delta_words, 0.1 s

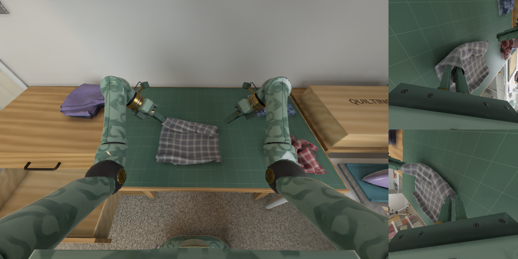R 145 462 414, -63 77 1, 66 53 53, 10. L -132 460 414, 63 78 1, 66 -53 -53, 12. Base. Head 0 52. Camera 1323, 0 78 62, 100 0 0

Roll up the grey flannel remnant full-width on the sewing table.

R right 10 up 14 near 1 tipnear 2 cw 3 tipright 1 L left 9 up 13 near 1 tipnear 3 ccw 2 tipleft 1 B500500500 E500500
